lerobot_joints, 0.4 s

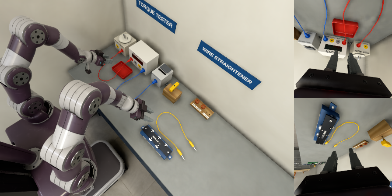R joints -22 21 22 114 96 -39 -36, 469 -175 188, 46 -49 -74, 73 68 0, 38. L joints 16 18 28 113 -25 -27 12, 531 281 190, 73 1 -68, -1 100 0, 32. Torso joints 773. Base. Camera 222 -388 996, 33 33 -88, 74 -67 3
{"right_j1.pos": -21.9, "right_j2.pos": 20.6, "right_j3.pos": 21.6, "right_j4.pos": 114.2, "right_j5.pos": 96.4, "right_j6.pos": -39.1, "right_j7.pos": -35.8, "right_grip.pos": 40, "left_j1.pos": 16.1, "left_j2.pos": 18.3, "left_j3.pos": 27.7, "left_j4.pos": 112.7, "left_j5.pos": -24.9, "left_j6.pos": -27.1, "left_j7.pos": 11.8, "left_grip.pos": 34, "t1.pos": 772.8, "forward.pos": 0.0, "left.pos": 0.0, "turn_left.pos": 0.0}

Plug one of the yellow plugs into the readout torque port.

{"right_j1.pos": -25.7, "right_j2.pos": 28.4, "right_j3.pos": 18.0, "right_j4.pos": 102.6, "right_j5.pos": 122.2, "right_j6.pos": -49.2, "right_j7.pos": -42.7, "right_grip.pos": 40, "left_j1.pos": 6.6, "left_j2.pos": 6.4, "left_j3.pos": 27.9, "left_j4.pos": 127.6, "left_j5.pos": -9.0, "left_j6.pos": -29.8, "left_j7.pos": 4.0, "left_grip.pos": 34, "t1.pos": 772.1, "forward.pos": 0.0, "left.pos": 0.0, "turn_left.pos": 0.0}
